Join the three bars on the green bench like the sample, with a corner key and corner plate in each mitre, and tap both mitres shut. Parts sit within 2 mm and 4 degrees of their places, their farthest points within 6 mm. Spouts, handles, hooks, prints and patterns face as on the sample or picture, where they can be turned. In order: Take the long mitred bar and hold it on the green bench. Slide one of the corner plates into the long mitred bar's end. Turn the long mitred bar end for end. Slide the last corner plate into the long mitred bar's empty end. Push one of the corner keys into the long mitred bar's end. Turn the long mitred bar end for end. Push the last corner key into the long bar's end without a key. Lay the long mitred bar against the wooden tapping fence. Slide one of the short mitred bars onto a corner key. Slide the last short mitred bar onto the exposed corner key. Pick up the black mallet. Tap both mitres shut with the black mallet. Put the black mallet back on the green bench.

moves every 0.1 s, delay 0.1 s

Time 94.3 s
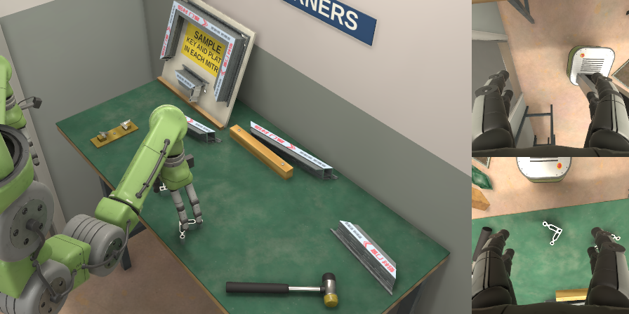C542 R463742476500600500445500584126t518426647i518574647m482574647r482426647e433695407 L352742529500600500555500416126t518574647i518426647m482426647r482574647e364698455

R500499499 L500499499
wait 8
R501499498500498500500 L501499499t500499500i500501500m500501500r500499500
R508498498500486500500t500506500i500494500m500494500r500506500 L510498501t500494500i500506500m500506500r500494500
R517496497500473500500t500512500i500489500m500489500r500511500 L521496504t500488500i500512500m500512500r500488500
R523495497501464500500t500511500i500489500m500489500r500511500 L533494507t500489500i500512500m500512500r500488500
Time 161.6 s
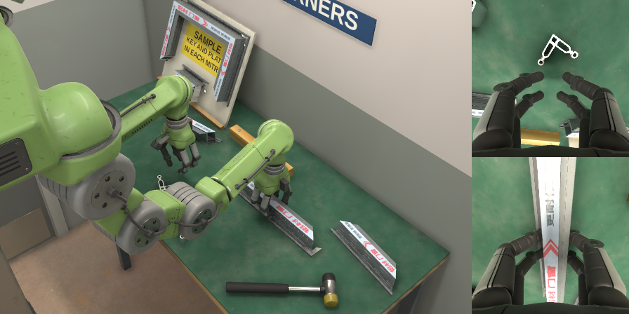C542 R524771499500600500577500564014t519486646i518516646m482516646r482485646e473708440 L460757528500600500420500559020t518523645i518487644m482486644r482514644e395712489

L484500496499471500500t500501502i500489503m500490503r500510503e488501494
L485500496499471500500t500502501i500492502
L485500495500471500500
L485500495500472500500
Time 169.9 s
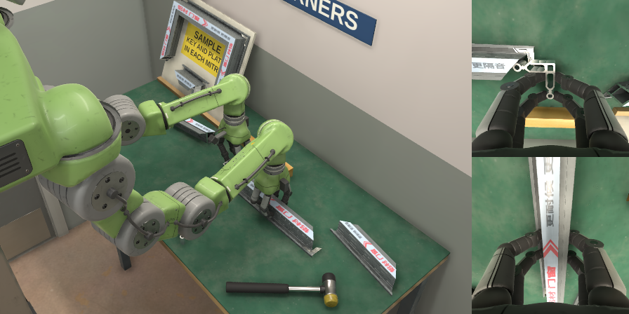C542 R524771499500600500577500564014t518485646i518516646m482516646r482485646e473708440 L499766542500600501435500576007t518511646i518488646m482490646r482511645e431700506

hold
L498502500499502500500
L495502504499503500500
L492501507
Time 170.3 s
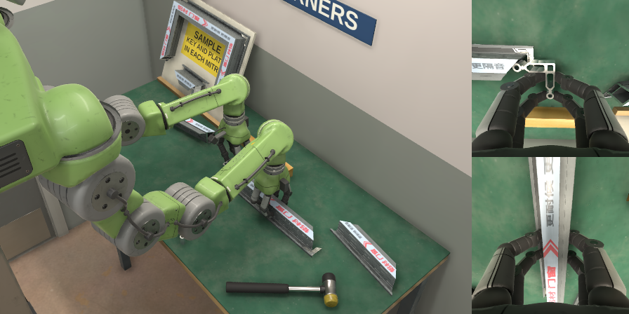C542 R524771499500600500577500564014t518486646i518516646m482516646r482485646e473708440 L499766543501600501436500577007t518511646i518488646m482490646r482510645e431700506

L492499509i501538475m501534478r501467480
L495500506
hold
hold
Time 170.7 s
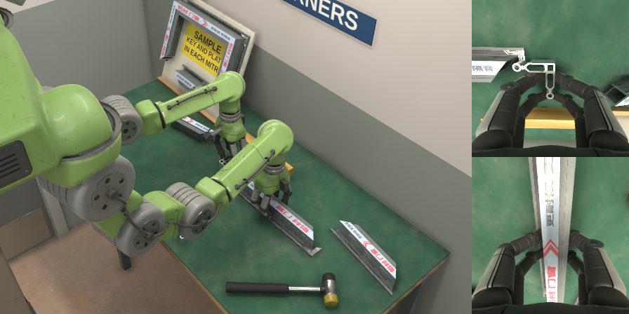C542 R524771499500600500577500564014t518486646i518516646m482516646r482485646e473708440 L496766545501600500437500578007t518511646i518488646m482490646r482510645e429701507

L500500500
hold
L502500498500500501500
L504499496
hold
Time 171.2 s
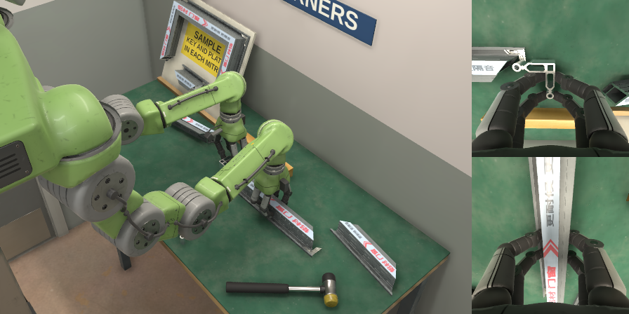C542 R524771499500600500577500564014t518486646i518516646m482516646r482485646e473708440 L497766544500600500437500578007t518511646i518488646m482490646r482510645e430700507

L501500498
hold
hold
L501500499
L503500498
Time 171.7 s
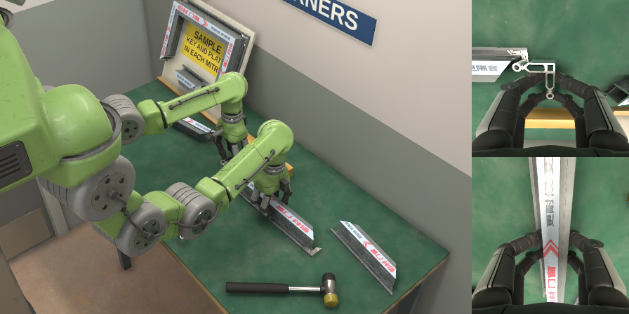C542 R524771499500600500577500564014t518486646i518516646m482516646r482485646e473708440 L497766544500600500437500578007t518511646i518488646m482490646r482510645e430700507

L503500496
L503500496
L503500495500498500500
L504500495
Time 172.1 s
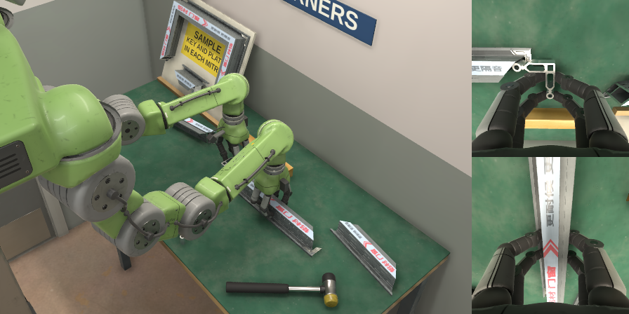C542 R524771499500600500577500564014t518486646i518516646m482516646r482485646e473708440 L498766543500600500437500578007t518511646i518488646m482490646r482510645e431700507

L503500495499499500500
hold
hold
hold
